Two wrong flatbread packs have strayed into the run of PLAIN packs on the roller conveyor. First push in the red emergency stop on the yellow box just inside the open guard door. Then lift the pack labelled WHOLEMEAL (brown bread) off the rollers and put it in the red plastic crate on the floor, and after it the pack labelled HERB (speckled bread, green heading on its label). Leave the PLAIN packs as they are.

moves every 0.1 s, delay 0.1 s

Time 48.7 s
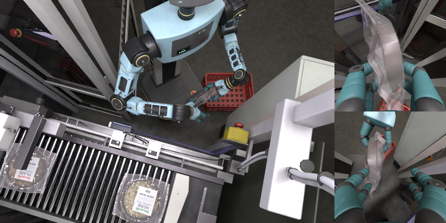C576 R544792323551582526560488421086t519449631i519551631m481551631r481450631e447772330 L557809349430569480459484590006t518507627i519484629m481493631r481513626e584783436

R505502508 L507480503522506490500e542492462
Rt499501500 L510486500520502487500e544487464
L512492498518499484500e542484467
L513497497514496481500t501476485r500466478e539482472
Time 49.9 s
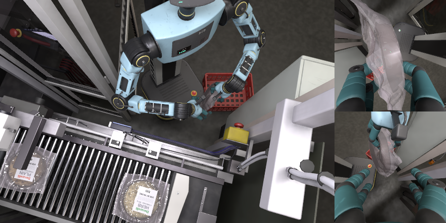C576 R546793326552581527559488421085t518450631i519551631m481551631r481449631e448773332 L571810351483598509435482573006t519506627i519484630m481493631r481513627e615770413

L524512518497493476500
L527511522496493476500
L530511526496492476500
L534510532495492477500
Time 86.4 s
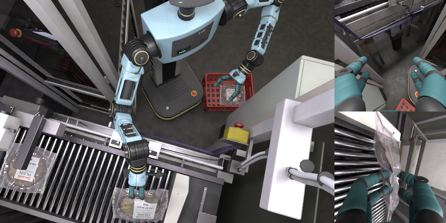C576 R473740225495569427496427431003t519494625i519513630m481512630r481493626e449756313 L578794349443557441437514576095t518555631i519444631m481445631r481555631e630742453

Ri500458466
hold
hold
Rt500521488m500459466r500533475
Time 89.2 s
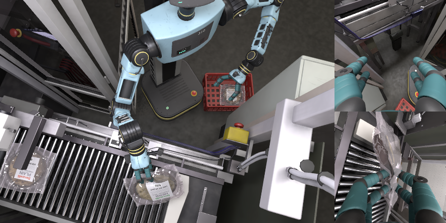C576 R483732242524567430507427432004t519492627i519512631m481512631r481493627e448759315 L578794349443557441437514576095t518555631i519444631m481445631r481555631e630742453

R525482550501476492500e469488509
R527483550502476492500r500535472e468485509
R529484550504476492500e468483509
R530486552505476492500e476485506
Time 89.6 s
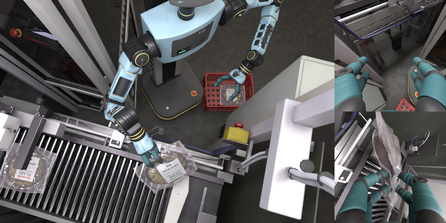C576 R492727258546565439519426435004t519492627i519512631m481512631r481493627e439757319 L578794349442557441437514576095t518555631i519444631m481445631r481555631e630742453

R531488554507476492500e482487504
R532491556509477493500r500534473e488489501
R533496558511478495500
R534502559514479496500i500457464
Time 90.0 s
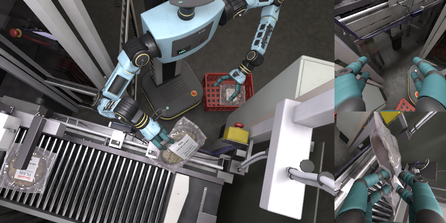C576 R503724276564565458530429436004t519492627i519513631m481512631r481494626e432752320 L578794349443557441437514576095t518555631i519444631m481445631r481555631e630742453

R536510557516480498500
R537518554517482500500
R537529547517485503500
R536539541517487505500
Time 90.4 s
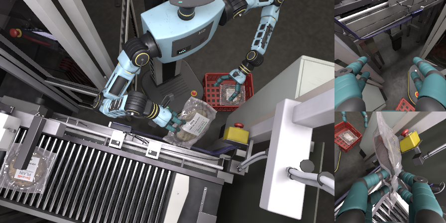C576 R515728294570569484543440433004t519492627i519513631m481512631r481494626e433751318 L578794349443557441437514576095t518555631i519444631m481445631r481555631e630742453

R533548533515490506500
R530555526513493507500
R527560521511495508500
R524563519510497508500
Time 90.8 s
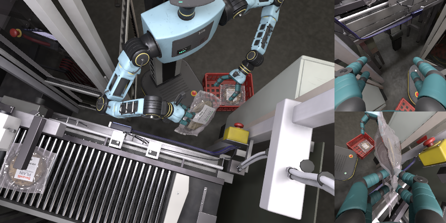C576 R526744305565576503555456429004t519492627i519513631m481512631r481494627e436754318 L578794350443557441437514576095t518555631i519444631m481445631r481555631e630742453

R522564517509498508500
R520565516508499508500
R519565516507499508500e511521513
R519566516506499507500
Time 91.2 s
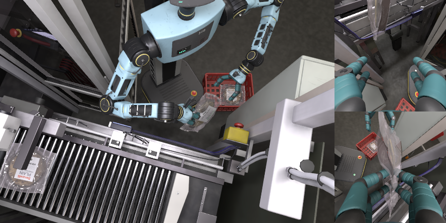C576 R533766310557581512560469427005t519492627i519513631m481512631r481493627e438759321 L578794350443557441437514576095t518555631i519444631m481445631r481555631e630742453

R520565517506500506500t499524485
R520564517506500506500
R519560517505501506500
R517554516505501505500
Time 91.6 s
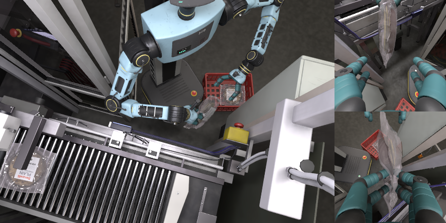C576 R540787315550584518563479425005t519492627i519512631m481512631r481493627e442766326 L578794350443557441437514576095t518555631i519444631m481445631r481555631e630742453

R514543514
R511532510503501502500r500535472
R506519506
hold
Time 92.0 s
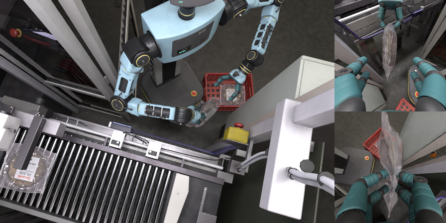C576 R544802319547586522563485424005t519492627i519512631m481512631r481493627e447771329 L578794350443557441437514576095t518555631i519444631m481445631r481555631e630742453

R500502502500500500500
hold
hold
hold
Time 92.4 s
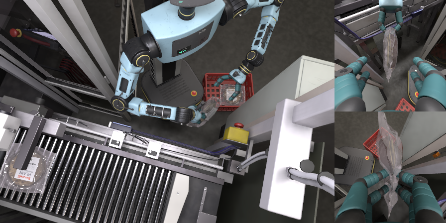C576 R545803320546586522563485424005t519492627i519512631m481512631r481493627e448771329 L578794350443557441437514576095t518555631i519444631m481445631r481555631e630742453

hold
hold
hold
hold
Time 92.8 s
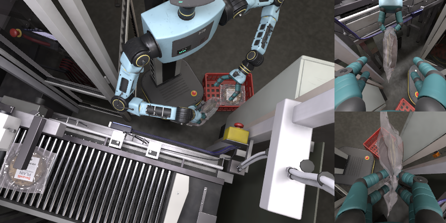C576 R545803320546586522563485424004t519492627i519512631m481512631r481493627e448771329 L578794350442557441437514576095t518555631i519444631m481445631r481555631e630742453

R499499500501500499500
hold
hold
hold
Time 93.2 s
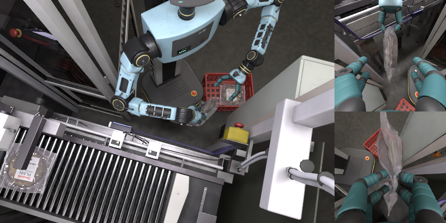C576 R545803320546586522563486424004t519492627i519512631m481512631r481493627e448771329 L578794350442557441437514576095t518555631i519444631m481445631r481555631e630742453

hold
hold
R499498501
hold
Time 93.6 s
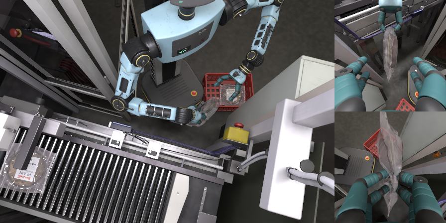C576 R545803320546586522563486424004t519492627i519512631m481512631r481493627e448771329 L578794350442557441437514576095t518555631i519444631m481445631r481555631e630742453

hold
hold
L492506494t500498500i500502500m500501500r500498500
L484514486t500495500i500505500m500504500r500495500
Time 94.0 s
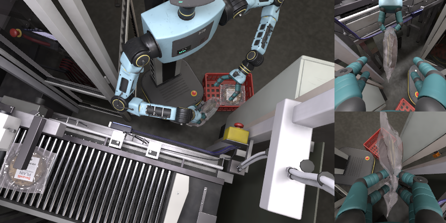C576 R545803320546586522563486424004t518492627i519512631m481512631r481493627e448771329 L578794350443557441437514576095t518555631i519444631m481445631r481555631e630742453

L477522478t500495500
L472525473t500495500i500505500m500504500r500495500
L470526472t500495500i500505500m500504500r500495500
L471525473t500495500i500505500m500504500r500495500
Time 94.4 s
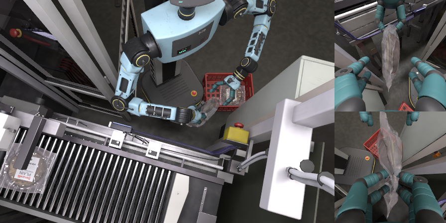C576 R545803320546586522563486424004t518492627i519512631m481512631r481493627e448771329 L571801342442557441437514576084t518550631i519449631m481448631r481550631e624755448

L476522478t500495500i500505500m500504500r500495500
L482517483t500495500i500505500m500504500r500495500
L489510491t500495500i500505500m500504500r500495500
L494505496t500495500i500505500m500504500r500495500
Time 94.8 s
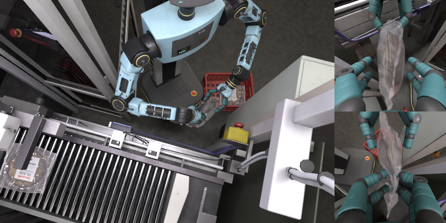C576 R545803320546586522563486424005t518492627i519512631m481511631r481493627e448771329 L564809335442557441437514576073t518544631i519455631m481452631r481545631e617766440

Lt500495500i500505500m500504500r500495500
Lt500495500i500505500m500504500r500495500
Lt500495500i500505500m500504500r500495500
Lt500495500i500505500m500504500r500495500
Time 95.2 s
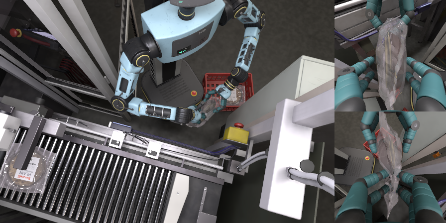C576 R545803320546586522563486424005t518492627i519512631m481512631r481493627e448771329 L563809334442557441437514576061t518538631i519460631m481457631r481540631e616768439

Lt500495500i500505500m500504500r500495500
Lt500495500i500505500m500504500r500495500
Lt500495500i500505500m500505500r500495500
Lt500495500i500505500m500505500r500495500
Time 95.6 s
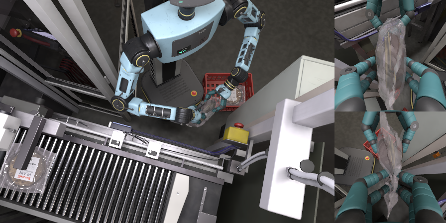C576 R545803320546586522563486424005t518492627i519512631m481511631r481493627e448771329 L563809334443557441437514576050t518532631i519465631m481461631r481534631e616768439

Lt500495500i500505500m500505500r500495500
Lt500495500i500505500m500505500r500495500
Lt500495500i500505500m500505500r500495500
Lt500495500i500505500m500505500r500495500
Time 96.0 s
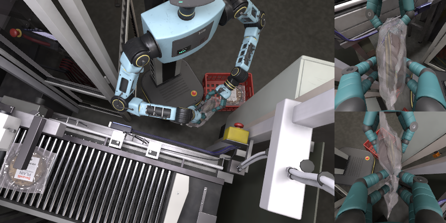C576 R545803320546586522563486424005t518492627i519512631m481512631r481493627e448771329 L563809334443557441437514576043t518527631i519468631m481466631r481529631e616768439

Lt500495500m500505500r500495500
Lt500494500i500506500m500505500r500494500
Lt500494500m500506500
Lt500499499r500494499
Li500501499r500493499
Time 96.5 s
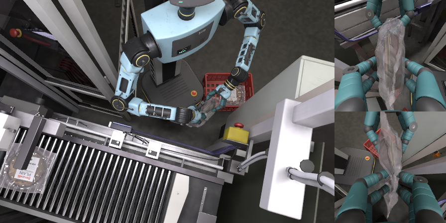C576 R545803320546586522563486424005t518492627i519512631m481512631r481493627e448771329 L563809334442557441437514576040t518524632i519468632m481468632r481526632e616768439

Lm500506499
Lm500507499
Lt500492498i500513497m500513497r500488496
Lt500479493i500533489m500533488r500469486
Lt500469485i500548476m500548474r500455472
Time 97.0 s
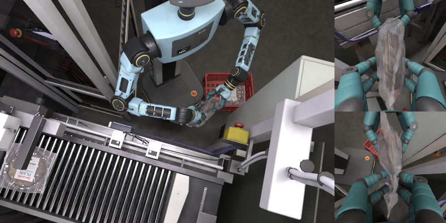C576 R545803320546586522563486424005t518492627i519512631m481512631r481493627e448771329 L563809334442557441437514576039t518524631i519469631m481471632r481523631e616768439

Lt500468483i500548472m500548470r500454468
Rm500457464 Lt500474486i500542474m500542473r500461472
Lr500465475
Lt500478489
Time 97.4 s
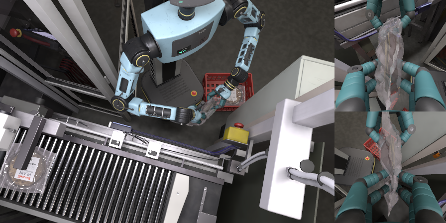C576 R545803320546586523563486424005t518492627i519513631m481512631r481493627e448771329 L563809334443557441437514576010t518510625i519483628m481484628r481507625e616768439

Li500538475m500539473
Lr500466475
Ri500456463 Lt500477487i500539474m500539473r500465474
R499499500t500522487i500458467m500458467r500532475 Lm500539472r500464473
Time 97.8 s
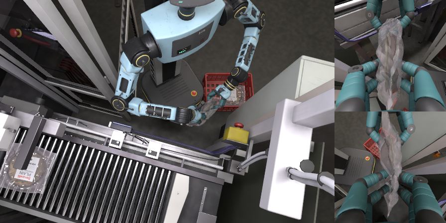C576 R545803320546586522563486424005t518492627i519513631m481513632r481493627e448771329 L563809334443557441437514576009t518509627i519485628m481485628r481508627e616768439

Rt500503499i500478488m500479488r500512494 Lr500464472
Rt500473505i500516500m500516500r500476505
Rt500460503i500535499m500535499r500458504 Li500539473
Rt500462499i500537497m500537497r500456501 Lm500538472
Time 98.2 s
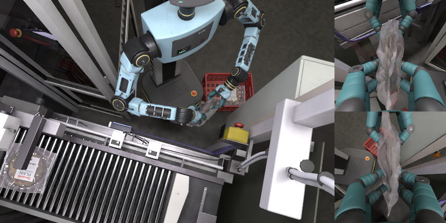C576 R545803320546586522563486424030t518476632i519522633m481522632r481482630e448771330 L563810334443557441437514576007t518508627i519485628m481486628r481507627e616768439

Rt500476498i500533496m500530497r500466498 Lt501477486r500465472
Rt500493499i500513498m500513498r500487498
Ri500502500m500502500r500499499 Lm500538473
R498496500t500503501r500503501 L502502502r500466473
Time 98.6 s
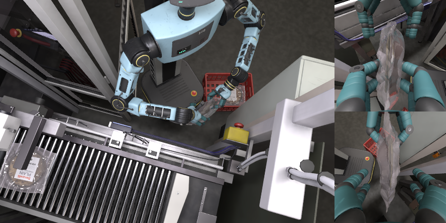C576 R545803320547586522563486424091t518447631i519554630m481553630r481446630e448771330 L563810334443557442437514576006t518508627i519486628m481487628r481506626e616768439

R493488498i500497501r500503501 L507512505
R488478495 L514521509502500500500m500538472
R484472493r500501500 L520522514507501499500
R484469494 L523516519512502497500r500466473
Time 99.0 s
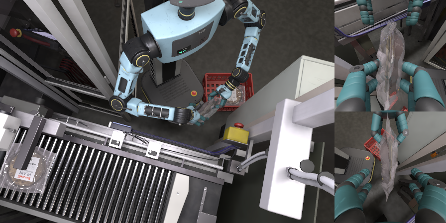C576 R542799319547586522563486424086t518449631i519551631m481551631r481449631e446770329 L566814336443558442437513576006t518508627i519486628m481487629r481505626e616767440

R486471496 L522506522517502495500
R494479503501501499500 L522499525520501493500t500477486i500538473m500540470
R508495515503502497500 L521493525521500491500m500541468r500469475
R520508525505503495500 L520491526521499489500m500542468
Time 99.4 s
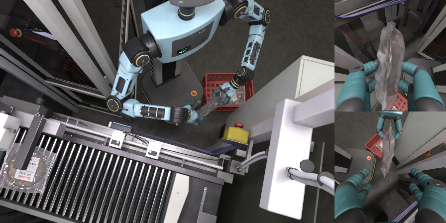C576 R539790318547585522562485423086t518449631i519551631m481551631r481450631e443767327 L573817343445571455439502579006t518508627i519486628m481484630r481502625e621763440

R526515531505503494500 L520490525521498487500
R525515530504504495500 L521490524520496486500
R520512525503503496500 L522490522519495485500
R514509519503503497500 L524491521518494484500
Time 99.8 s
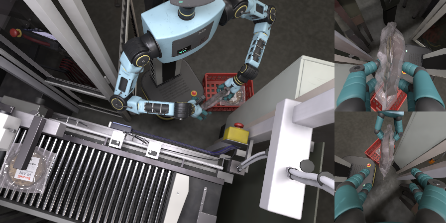C576 R547795327553581525559486420086t518449631i519551631m481551631r481449631e446772331 L580815351457586472436493577006t518509627i519487628m481485630r481502625e625758439

R508505511 L526493521517493483500t500476485
L528494522516493482500
L530496523515492481500
L533497525513491480500
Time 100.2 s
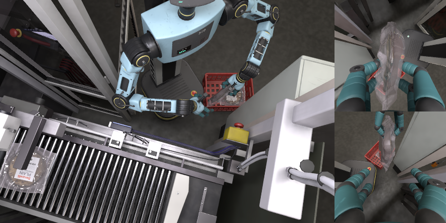C576 R550796330555580526557487419086t518449631i519551631m481551631r481449631e448774333 L589813359475596487429491570005t518509627i519487628m481485630r481502625e628755438

L536498528511490479500
L539500533509489479500
L542502538507488479500
L545504541505487480500
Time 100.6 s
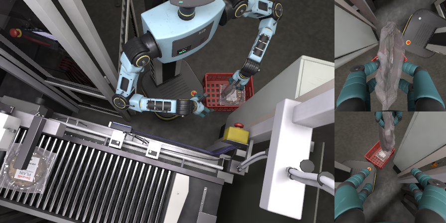C576 R550796330555579526557487419086t518449631i519551631m481551631r481449631e448774333 L601813368498600498421500561005t518509627i519487628m481484630r481502625e630751439

L548505544502486480500
L549507546500484481500
L549509547497483482500
L549512547496483484500
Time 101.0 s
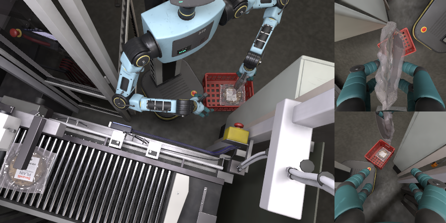C576 R550796330555579526557487419086t518449631i519551631m481551631r481449631e448774333 L618816383520598501413517547005t518509627i519487628m481484631r481502625e633739448

L548514547494482485500
L547516546493482486500
L544518544492482487500
L541520542492482488500
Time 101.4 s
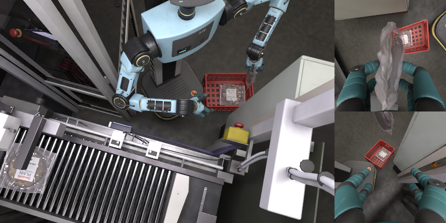C576 R550796330555579526557487419086t518449631i519551631m481551631r481449631e448774333 L634821398535594500410534527005t518509627i519487628m481485630r481502625e634723453

L536520538492483489500
L531518532493485490500
L523514525494488491500
L516510517496492493500
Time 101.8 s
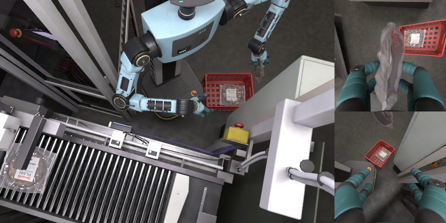C576 R550796330555580526557487419086t518449631i519551631m481551631r481449631e448774333 L647828410546589500411546506005t518509627i519487628m481485630r481502625e635718453

L508505510
L502501505499498498500
hold
hold
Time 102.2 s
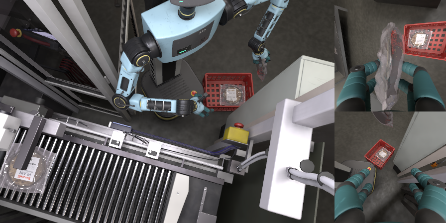C576 R550796330555580526557487419086t518449631i519551631m481551631r481449631e448774333 L650831413550587500413550500005t518509627i519487628m481485630r481502625e634719454

L499498500
hold
hold
hold
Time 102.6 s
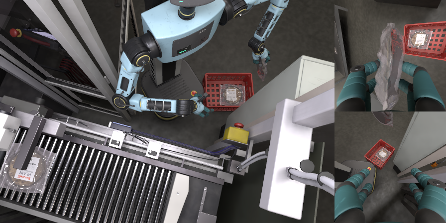C576 R550796330555580526557487419086t518449631i519551631m481551631r481449631e448774333 L650831413550587500413550500005t518509627i519488628m481485630r481502625e634719454

R497500500 L499497499
hold
hold
hold
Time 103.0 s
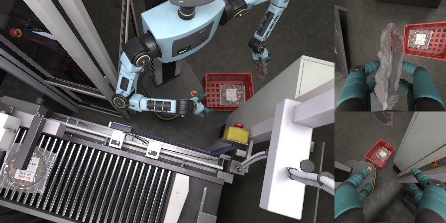C576 R550797330555580526557487419086t518449631i519551631m481551631r481449631e448774333 L650830413550587500413550500004t518509627i519488628m481485630r481502625e634719454

R499500500
hold
hold
hold
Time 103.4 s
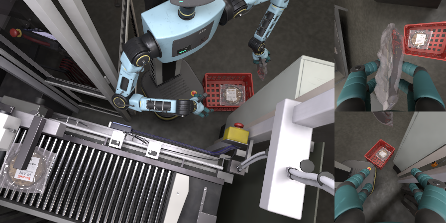C576 R550797330555580526557487419086t518449631i519551631m481551631r481449631e448774333 L650830413550587500413550500005t518509627i519488628m481485630r481502625e634719454

hold
hold
hold
hold
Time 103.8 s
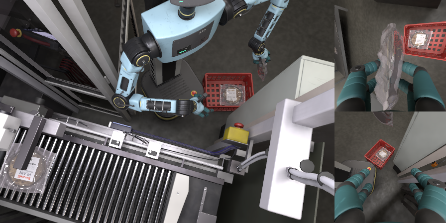C576 R550797330555580526557487419086t518449631i519551631m481551631r481449631e448774333 L650830413550587500413550500005t518509627i519488628m481485630r481502625e634719454

hold
hold
hold
hold
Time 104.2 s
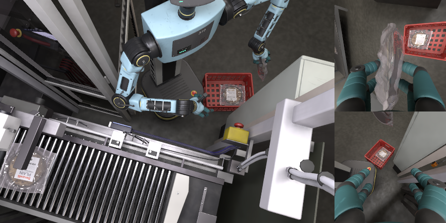C576 R550797330555580526557487419086t518449631i519551631m481551631r481449631e448774333 L650830413550587500413550500005t518509627i519488628m481485631r481502625e634719454

hold
hold
hold
R499502500 L498500500
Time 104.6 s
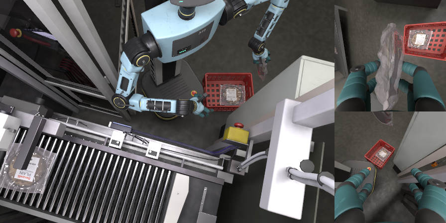C576 R550797330555580526557487419086t518449631i519551631m481551631r481449631e448774333 L650830413550587500413550500005t518509627i519488628m481485631r481502625e634719454

R499505500e501507502 L498504500e500506501
R498511500e501513502 L498509500e500511500
R498516500e501518501 L499514501e500516500
R499520501e500522500 L499519501e500520500
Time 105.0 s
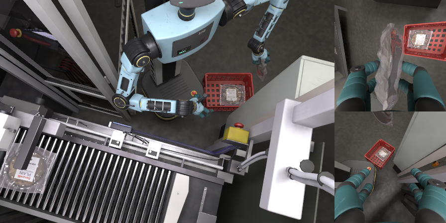C576 R550799330555580526557487419086t518449631i519551631m481551631r481449631e448775334 L650833413550587500413550500005t518509627i519488628m481485630r481502625e634721454

R499525501e500525500 L499524501e500525500
R499530501e500527501 L499528500e500530500
R499533500e499528502 L499531500e499533501
R498531500e499527501 L499529500e499531501
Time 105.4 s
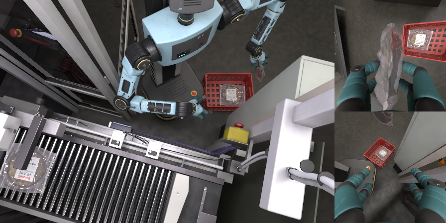C576 R550808330555580526557487419086t518449631i519551631m481551631r481449631e448783334 L650841413550587500413550500005t518509627i519488628m481485630r481502625e634729454

R498527500e500527500 L498526500e500528500
R498527500e500527500 L498526500e500528500
R499526500e501527500 L498525500e500526500
R499527500e501527500 L499526500e500527500
